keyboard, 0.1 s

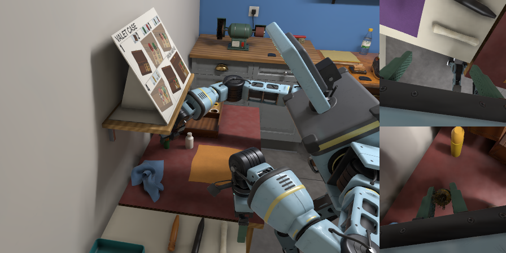R -98 781 1158, -29 86 41, 81 0 59, 26. L 153 688 610, 1 100 -1, 6 1 100, 110. Base. Camera 818, 1 52 85, 100 -2 0

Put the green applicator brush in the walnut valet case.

R> d4 r3 s3 x26
